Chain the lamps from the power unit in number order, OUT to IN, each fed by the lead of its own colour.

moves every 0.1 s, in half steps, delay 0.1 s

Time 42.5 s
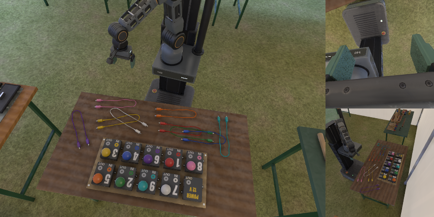C558 R454696442499600500404500527094e515621495

hold
R500496500
R500484500e500484500
R500466500e500466500
R500454500e500456500
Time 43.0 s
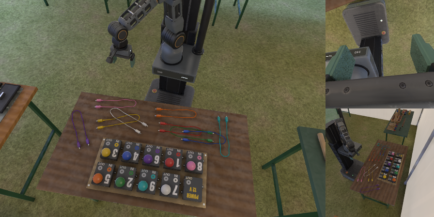C558 R454692442499600500404500527094e515618496

R500446500e502456502
R500450500e502458500
R500456500e500458500
R500460500e500458500
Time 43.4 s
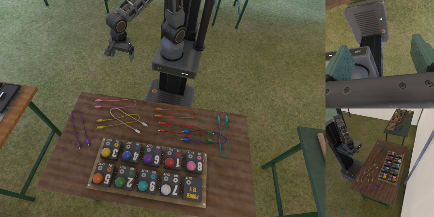C558 R454681442499600500404499527094e516608496

R500462500e498458500
R500460500e500458500
R500462500e498458500
R500474500e496462497
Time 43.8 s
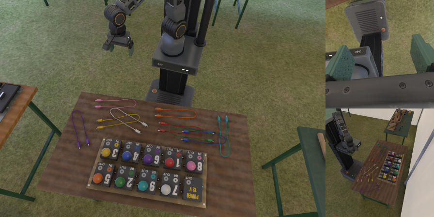C558 R454673442499600500404500527094e515599496

hold
hold
hold
hold
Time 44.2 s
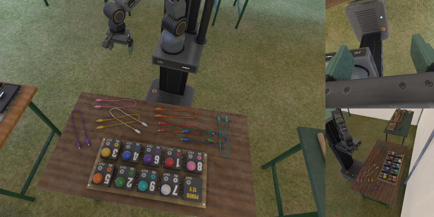C558 R454672442500600500404500527094e515597495

hold
B502500500
R500498500 B512500500
B527500500
B542500501
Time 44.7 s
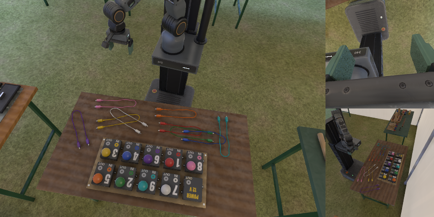C558 R453671440499600500404500527094e514597491

B550500501
B551500501
B544500501
B531500501
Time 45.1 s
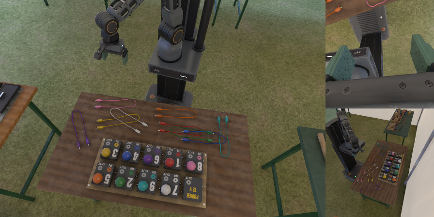C558 R448672419500600500404500527094e508597471

B515500500
hold
hold
hold
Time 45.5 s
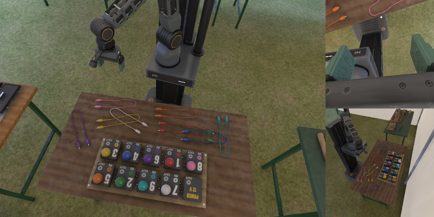C558 R446672414499600500404500527094e507597467

hold
hold
hold
R516518493505494497462
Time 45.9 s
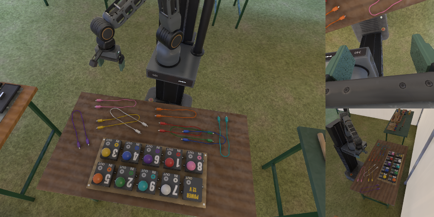C558 R446672414499600500404500527094e507597467

R534536484510488492500
R550554475520478492500
R556562473527468497500
R559564471531462500500
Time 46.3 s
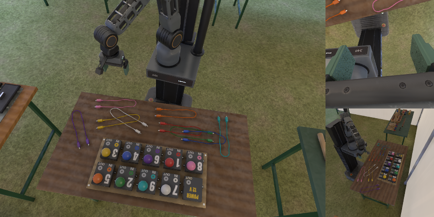C558 R454680410503599511401501515088e505598461

R557560471532460502500
R555560470531458506500
R553558470529458508500
R553556472529458508500
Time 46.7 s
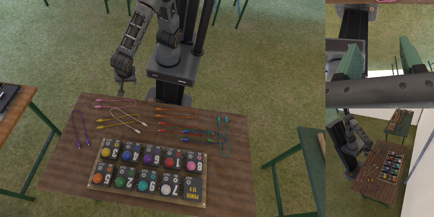C558 R466693404493594533401498485056e503602448

R553556472529458510500
R551558469526458511500
R553558470524458513500
R553556470522456513500
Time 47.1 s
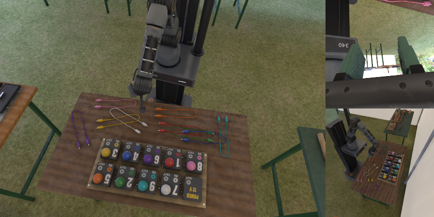C558 R477706397473584547411497455056e507608433

R553556468522454515500
R553558468519456516500
R555560468517456516500
R557560469517454516500
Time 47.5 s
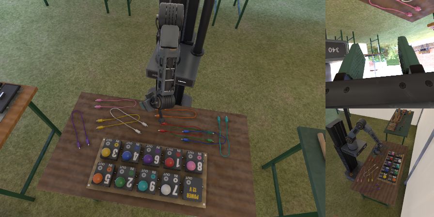C558 R489718390449572546431497428056e517618420

R560562467515454517500
R560564465513454519500
R562564465511452518500
R564566466507452518500
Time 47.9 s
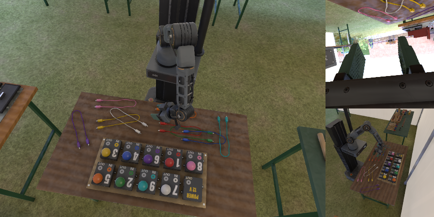C558 R502731383426559532460499409056e532632411

R565566468505454515500
R555558472504466511500
R541544480501480504500
R520524490
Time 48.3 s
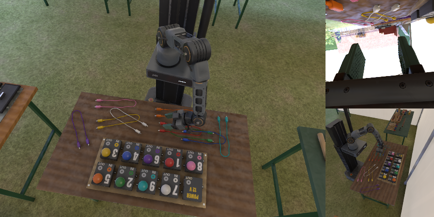C558 R514744377414550511487500401056e544645408

R507508497
hold
hold
R473522493500498500471
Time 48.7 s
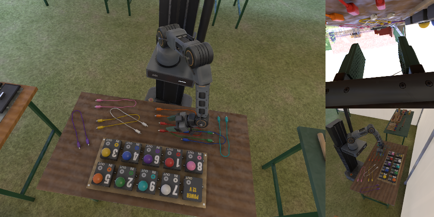C558 R516746376414550509489500401056e545646407

R450546486
R457554489500498500500
R480546496
R496532501
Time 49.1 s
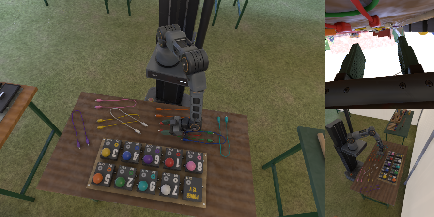C558 R508756374414550508490500400046e541654403

R498520500
R500510500
hold
hold
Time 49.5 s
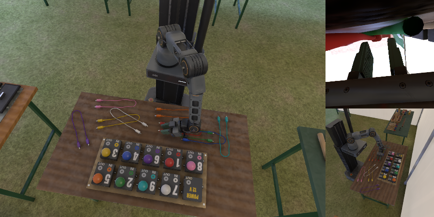C558 R508759374414550508491500400027e541657403

hold
R500508500
R500518502
hold
R500504500
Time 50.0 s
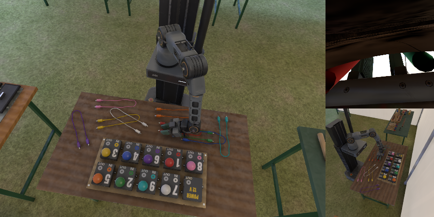C558 R508762374414550508491500400027e541659402

hold
hold
R498500500500500500473
hold
R500500500
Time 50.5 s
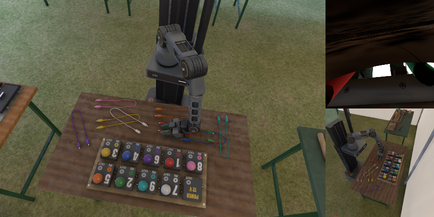C558 R508762374414550508491500400027e541659402

hold
hold
hold
hold
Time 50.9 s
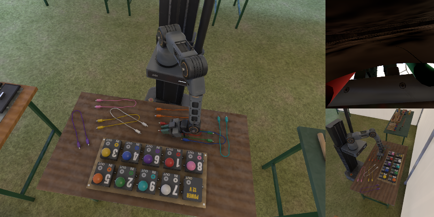C558 R508762374414550508491500400013e541659402

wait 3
R502478500498500498500
R504450501496498497500
R512422500494496499500
R524404503494494499500
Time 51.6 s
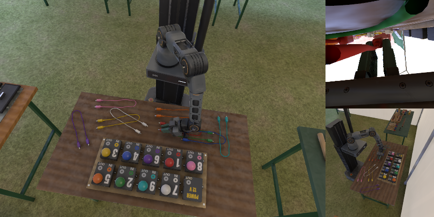C558 R509755374414551506492498400013e541650405

R538398502498488502500
R551402500503482505500
R560406498507476507500
R567410499509476508500
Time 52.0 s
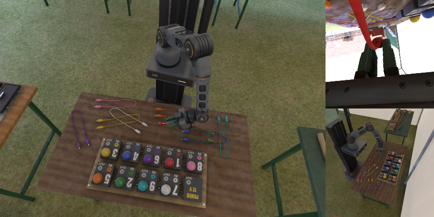C558 R518734374413550496503498400013e545633415

R571416500508476510500
R574418498508476510500
R576420499507476507500
R577420501505478507500
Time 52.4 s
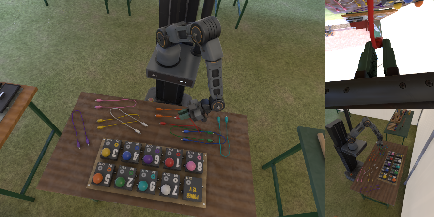C558 R534715374412545483521504402013e551623426

R573418500503480505500
R569416500503482505500
R563410500502484502500
R559406500500486502500
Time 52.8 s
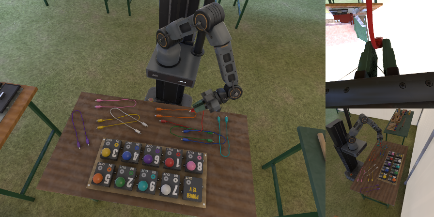C558 R549697374414542471535508407013e552616436

R551402500498490500500
R543400500498492498500
R531396500
R520392500499498496500
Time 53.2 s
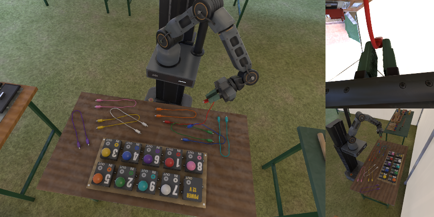C558 R560676374417543465542507409013e549610444

R510392500497500493500
R502392500497502493500
R498392502497504493500
R498396500498504491500
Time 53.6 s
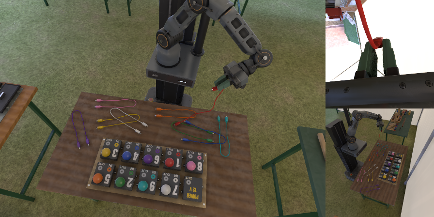C558 R562653375419546465542503409013e543605449

R498414500498504491500
R498438500
R498468500498500498500
hold
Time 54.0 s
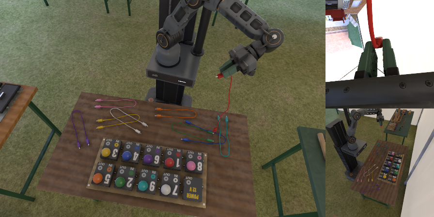C558 R561636375420550466540500408013e541604451

R500498500500500500500
hold
hold
hold
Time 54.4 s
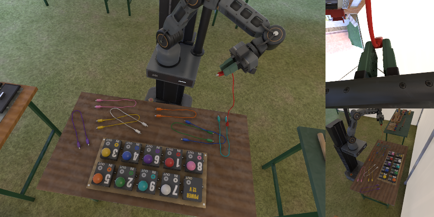C558 R561636375421550466540500408013e541604451

hold
hold
hold
hold
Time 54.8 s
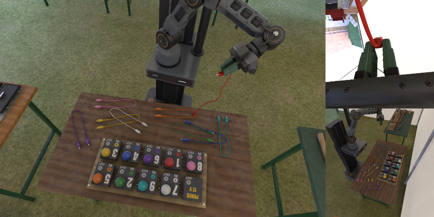C558 R561636375421550466540500408013e541604451

hold
hold
hold
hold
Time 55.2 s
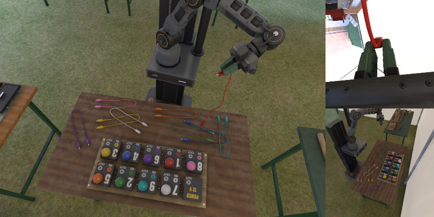C558 R561636375421550466540500408013e541604451

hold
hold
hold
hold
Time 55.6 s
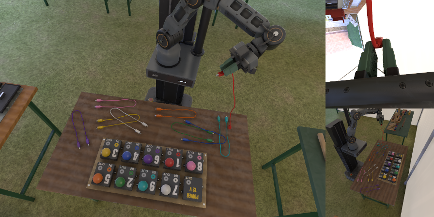C558 R561636375421550466540500408013e541604451

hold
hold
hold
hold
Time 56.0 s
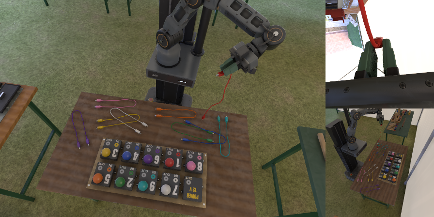C558 R561636375421550466540500408013e541604451

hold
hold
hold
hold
